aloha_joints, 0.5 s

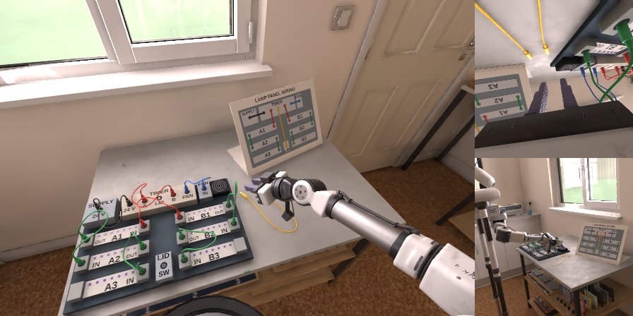R joints 106 92 -109 122 110 -21 146, 671 -196 102, 71 41 -57, -49 87 0, 26. Torso joints 591. Base. Camera 249 -23 657, 70 -20 -69, -28 -96 0
[1.846, 1.597, -1.903, 2.131, 1.919, -0.367, 2.542, 0.23, 0.591, 0.000, 0.000, 0.000]

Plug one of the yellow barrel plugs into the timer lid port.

[1.791, 1.521, -2.001, 2.054, 1.873, -0.309, 2.493, 0.23, 0.590, 0.000, 0.000, 0.000]
